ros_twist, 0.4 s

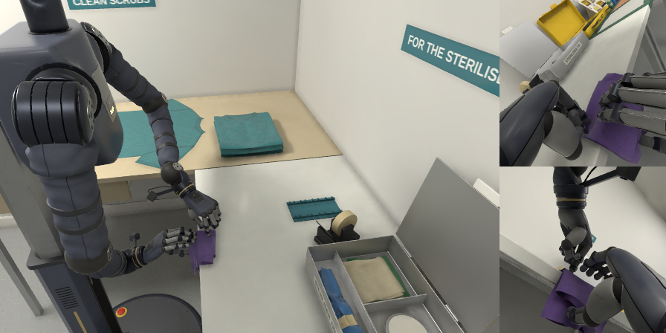R 254 -50 841, 94 -15 -31, 30 -5 95, 62, tips 15 8 124, 21 85 125, 4 86 126, -13 86 122, -28 87 110. L 316 -46 865, 19 -29 -94, -51 79 -34, 0, tips 21 -44 81, 17 -47 124, 6 -44 74, -10 -40 67, -22 -39 60. Base. Camera 236 -794 1611, 23 80 -56, 96 -28 -1

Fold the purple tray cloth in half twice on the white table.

right_twist: {linear: {x: 0.030, y: -0.005, z: -0.001}, angular: {x: 0.00, y: 0.00, z: -0.06}}
right_gripper: {position: 0.062}
right_thumb: {thumb_x: 0.000, thumb_y: 0.000, thumb_z: 0.000}
right_index: {index_x: 0.000, index_y: 0.000, index_z: 0.000}
right_middle: {middle_x: 0.000, middle_y: 0.000, middle_z: 0.000}
right_ring: {ring_x: 0.000, ring_y: 0.000, ring_z: 0.000}
right_little: {little_x: 0.000, little_y: 0.000, little_z: 0.000}
left_twist: {linear: {x: 0.000, y: 0.000, z: 0.000}, angular: {x: 0.00, y: 0.00, z: 0.00}}
left_gripper: {position: 0.000}
left_thumb: {thumb_x: 0.000, thumb_y: 0.000, thumb_z: 0.000}
left_index: {index_x: 0.000, index_y: 0.000, index_z: 0.000}
left_middle: {middle_x: 0.000, middle_y: 0.000, middle_z: 0.000}
left_ring: {ring_x: 0.000, ring_y: 0.000, ring_z: 0.000}
left_little: {little_x: 0.000, little_y: 0.000, little_z: 0.000}
cmd_vel: {linear: {x: 0.000, y: 0.000}, angular: {z: 0.000}}
